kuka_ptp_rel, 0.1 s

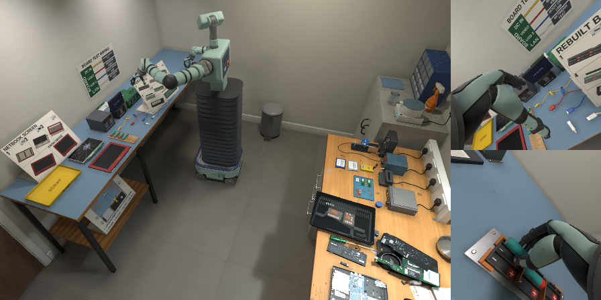R joints 4 57 -7 84 67 -53 21, 439 -512 52, 0 0 -100, 100 -9 0, 14, tips 13 25 105, 20 52 105, 5 51 105. L joints 64 90 -53 113 97 -76 66, 479 343 343, 0 0 -100, -100 0 0, 81, tips 13 10 103, 18 -89 104, 3 -89 105. Torso joints 375. Base. Camera -569 1938 1413, 18 -69 -70, -97 -23 -2

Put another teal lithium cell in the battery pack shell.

R: PTP_REL {A1 0.21, A2 -0.26, A3 -0.39, A4 -0.30, A5 -0.22, A6 0.15, A7 -0.58}
R: GRIP(0.5)
